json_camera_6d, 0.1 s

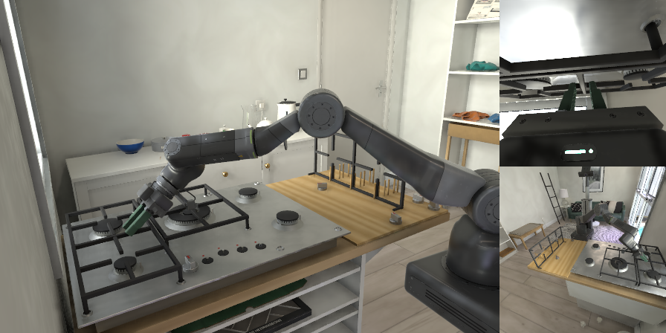R -308 158 942, -64 75 -16, 49 24 -84, 24. Base. Camera 519, -4 -95 -30
{"arm": {"position": [-0.308, 0.158, 0.942], "rotation": [0.591, 0.615, 0.522, 0.488, 0.242, -0.838], "gripper": 0.024}, "base": [0.000, 0.000, 0.000]}

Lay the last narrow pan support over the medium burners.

{"arm": {"position": [-0.296, 0.137, 0.944], "rotation": [0.618, 0.567, 0.544, 0.511, 0.237, -0.826], "gripper": 0.024}, "base": [0.000, 0.000, 0.000]}
